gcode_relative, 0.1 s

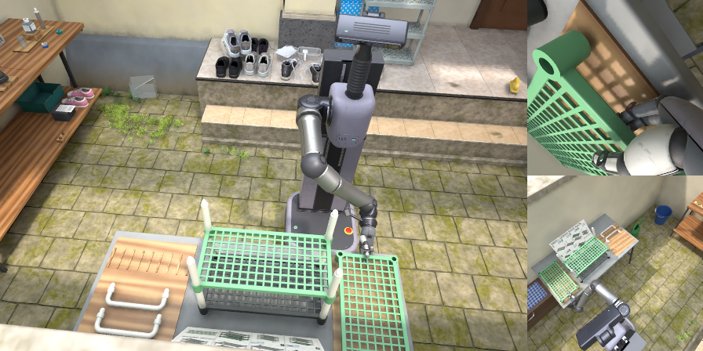R 550 63 71, 97 -3 23, 23 4 -97, 20, tips 13 32 105, 20 64 105, 5 64 105, -8 34 55. Base. Camera 1215 -275 1196, -67 -3 -74, -7 100 2

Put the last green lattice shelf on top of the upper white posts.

G91 G1 X-0.4 Y-0.7 Z1.5 A-0.1 B-1.3 C0.0 S14.7
M100 (thumb) 0.0 1.3 0.0
